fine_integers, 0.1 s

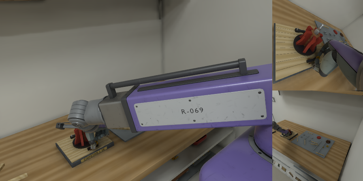R 590 208 27, 0 0 -100, 73 -68 0, 0, tips 18 35 104, 19 60 104, 7 33 77, -8 30 70, -18 30 62. Base. Camera -27 439 498, 76 -54 -37, -60 -79 -7
59007,20800,2704,28761,12590,5,0,1801,3549,10414,1867,5995,10379,688,3294,7725,-792,2959,6973,-1759,3049,6227,0,0,0

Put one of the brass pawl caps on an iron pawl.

59027,20782,2691,28764,12589,1,0,1796,3261,10425,1869,6138,10390,685,3301,7745,-865,2959,6824,-1703,3069,6301,9,-13,-1
